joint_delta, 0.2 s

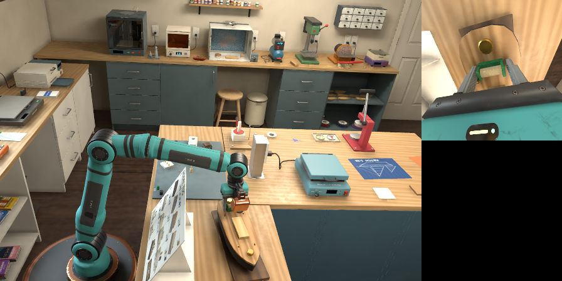R joints 7 8 90 0 82 73, 738 -77 105, 0 0 -100, 98 18 0, 62. Base. Camera 537 -1240 1127, 6 86 -51, 100 -4 6

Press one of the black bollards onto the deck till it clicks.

R500499491500510500500 B500500500
